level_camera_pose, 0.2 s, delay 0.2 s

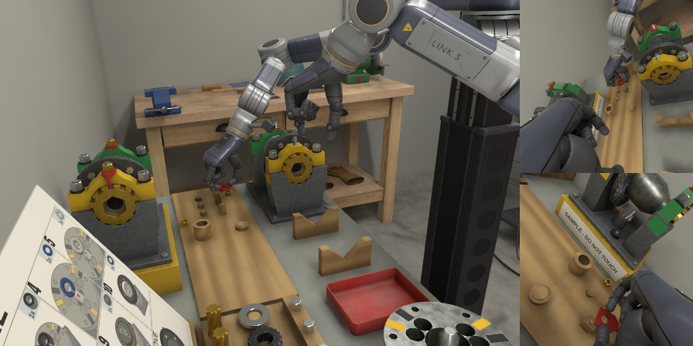R -113 437 938, -1 100 0, -83 -1 -56, 10, tips 18 29 107, 18 63 108, 6 45 63, -10 42 56, -22 42 51. L 87 216 688, 0 100 0, 73 0 -69, 27, tips 15 -17 124, 15 -76 125, 6 -43 74, -10 -40 66, -22 -39 60. Base. Camera 505, -2 39 92, 100 5 0
R472609485499600500417499444010t500500500i500500500m500500500r500500500l500500500 L522554422500600500573500431027t500500500i500500500m500500500r500500500l500500500 B500500500

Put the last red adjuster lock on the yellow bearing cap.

R475603485499600499438499422000t500504498i501493496 Lr501500500
